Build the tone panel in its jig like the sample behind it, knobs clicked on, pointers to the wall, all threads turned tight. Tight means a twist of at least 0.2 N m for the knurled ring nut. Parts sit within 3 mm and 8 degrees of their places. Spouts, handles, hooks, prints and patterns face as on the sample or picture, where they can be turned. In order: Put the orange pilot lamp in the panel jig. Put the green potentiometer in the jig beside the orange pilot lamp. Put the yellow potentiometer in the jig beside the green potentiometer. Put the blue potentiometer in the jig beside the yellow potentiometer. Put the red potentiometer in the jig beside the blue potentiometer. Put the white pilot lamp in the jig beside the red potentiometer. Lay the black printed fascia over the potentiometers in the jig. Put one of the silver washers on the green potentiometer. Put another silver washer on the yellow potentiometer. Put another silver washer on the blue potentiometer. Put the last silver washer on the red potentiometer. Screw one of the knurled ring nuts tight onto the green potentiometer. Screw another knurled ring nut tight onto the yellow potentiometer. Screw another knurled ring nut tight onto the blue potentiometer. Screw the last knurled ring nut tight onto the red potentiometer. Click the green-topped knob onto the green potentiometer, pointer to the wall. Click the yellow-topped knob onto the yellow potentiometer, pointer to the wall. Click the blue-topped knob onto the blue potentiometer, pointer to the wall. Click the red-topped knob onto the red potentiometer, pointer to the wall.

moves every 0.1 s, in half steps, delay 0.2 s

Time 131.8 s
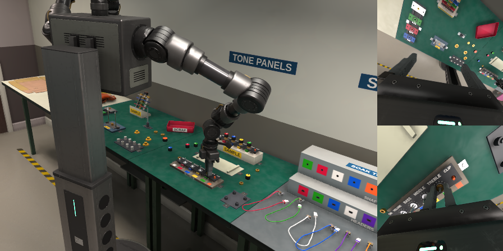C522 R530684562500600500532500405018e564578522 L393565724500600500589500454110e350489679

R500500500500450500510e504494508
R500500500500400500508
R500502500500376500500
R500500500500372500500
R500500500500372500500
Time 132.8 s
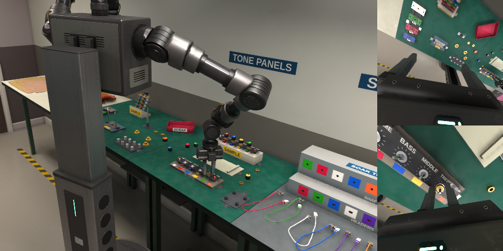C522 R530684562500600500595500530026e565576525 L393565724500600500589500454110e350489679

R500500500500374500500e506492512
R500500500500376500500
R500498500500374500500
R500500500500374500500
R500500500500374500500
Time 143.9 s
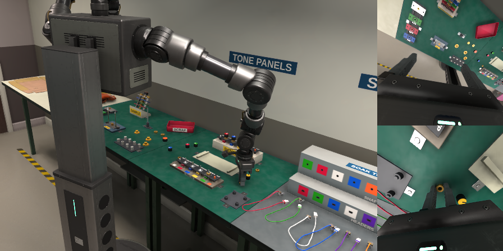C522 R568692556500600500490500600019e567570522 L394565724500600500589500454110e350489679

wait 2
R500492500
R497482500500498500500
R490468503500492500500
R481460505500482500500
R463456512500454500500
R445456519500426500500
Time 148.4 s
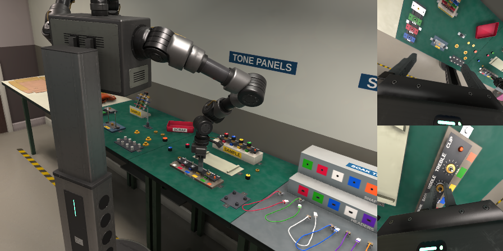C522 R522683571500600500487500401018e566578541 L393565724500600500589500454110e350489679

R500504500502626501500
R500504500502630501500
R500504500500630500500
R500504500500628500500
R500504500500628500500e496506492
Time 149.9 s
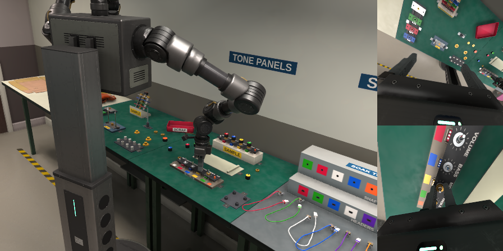C522 R522684571500600500532500595018e563584533 L393565724500600500589500454110e350489679

R500502500500630500500
R500502500500628500500e496506495
R500502500500628500500
R500502500500630500500
R500502500500630500500
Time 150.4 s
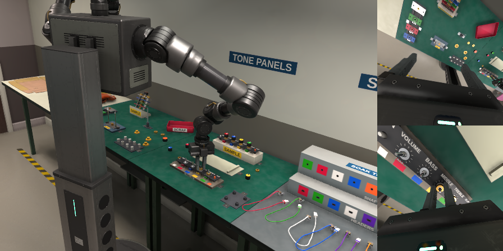C522 R522684571500600500599500514018e561586531 L393565723500600500589500454110e350489679

R500502500500622500500
R500502500503578500500
hold
R500502500500508500500
hold
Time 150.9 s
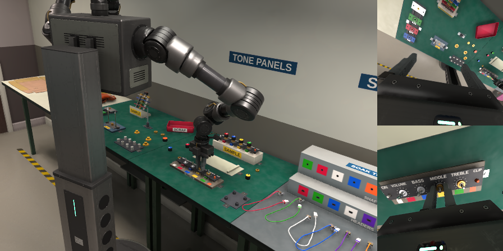C522 R522684571500600501572500431018e560588528 L393565724500600500589500454110e350489679

hold
hold
R500502500500452500510
R500502500500406500508e507490510
R500502500500382500500
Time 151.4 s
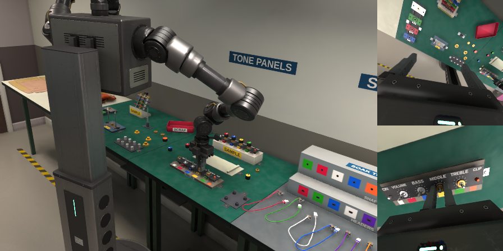C522 R522684571500600500573500431018e560588528 L393565724500600500589500454110e350489679

R502502501500380500500
R500500500500378500500
R500498500500380500500
R500498497500380500500
R500498500500382500500
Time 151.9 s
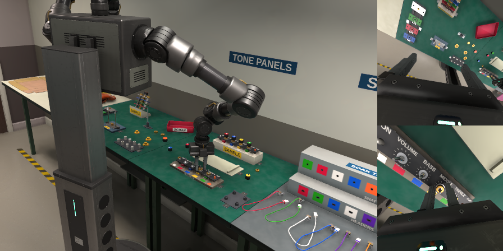C522 R522684571500600500596500527026e561586530 L394565724500600500589500454110e350489679

R500500500500382500500e506490515
R499500502500380500500
R502500501500380500500
R500500500500380500500
R501500498500380500500
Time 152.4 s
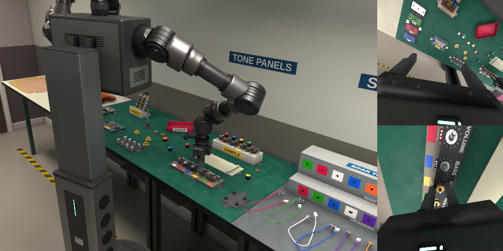C522 R522684571500600500524500597026e562584533 L394565724500600500589500454110e350489679

R500500500500378500500
R500500500500380500500e506490512
R500500500500380500500
R500500500500382500500
R498500499500380500500
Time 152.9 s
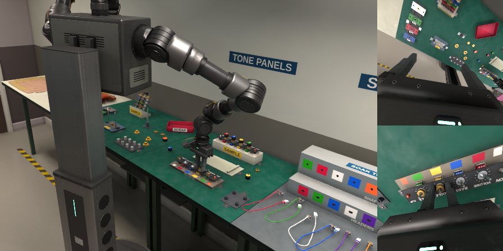C522 R522684571500600500427500569026e563582535 L393565724500600500589500454110e350489679

R498500499500380500500
R500498500500380500500
R500500500500380500500e506490515
R499500502500380500500
R500500500500380500500
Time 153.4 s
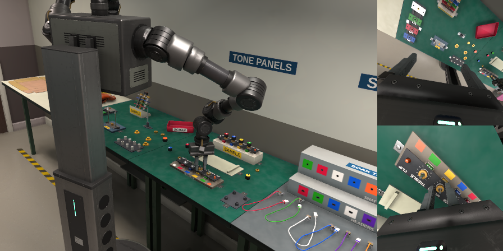C522 R522684571500600500405500470026e564581537 L393565724500600500589500454110e350489679

R500498500500380500500
R500498500500380500500
R498500499500396500474
R500500500500478500500
R500500500500566500500e500500500
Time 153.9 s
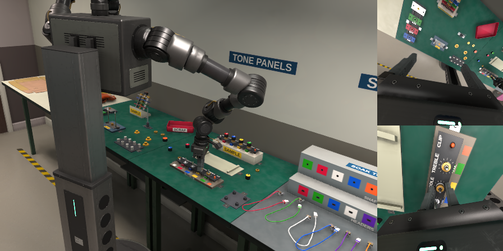C522 R522684571500600500479500402026e565579540 L393565724500600500589500454110e350489679

R500500500500616500500
R500500500500626500500
R500500500500626500500
R500500500500626500500
R500500500500628500500
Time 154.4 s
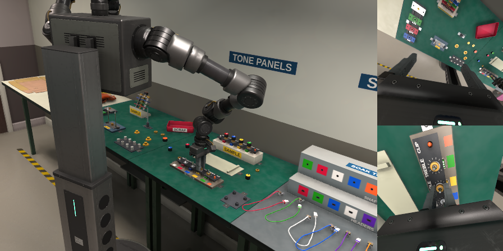C522 R522684571500600500423500436018e565579540 L394565724500600500589500454110e350489679

R500500500500626500500
R500500500501628498500e499504492
R500500500501628498500
R500500500502628501500
R500500500502628501500
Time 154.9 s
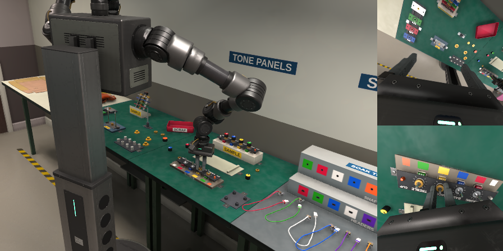C522 R522684571501600500409500542018e564582537 L393565724500600500589500454110e350489679

R500500500500628500500
R500500500500626500500
R500500500500626500500
R500500500500626500500e496506495
R499500502500628500500
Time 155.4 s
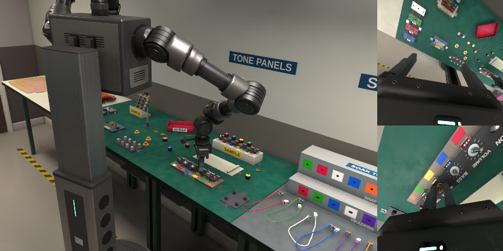C522 R522684571500600500498500600018e563584533 L394565724500600500589500454110e350489679

R499500502500628500500
R500502500500626500500
R500502500500626500500
R500502500501628498500e496506492
R500502500501628498500
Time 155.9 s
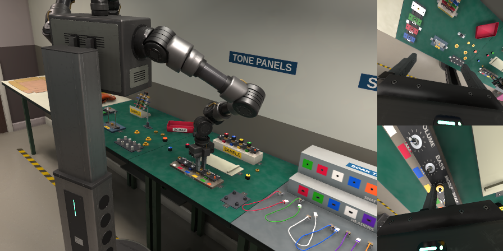C522 R522684571500600500589500545018e561586531 L394565724500600500589500454110e350489679

R500502500500628500500
R500502500500628500500
R500502500500626500500
R500502500500616500500
R500502500500578500500
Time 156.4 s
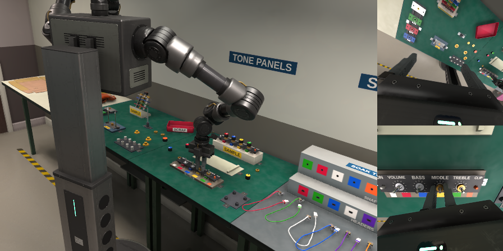C522 R522684571500600500579500439018e560588529 L393565724500600500589500454110e350489679

hold
hold
hold
R500500500500450500510e505492506
R500500500500400500508
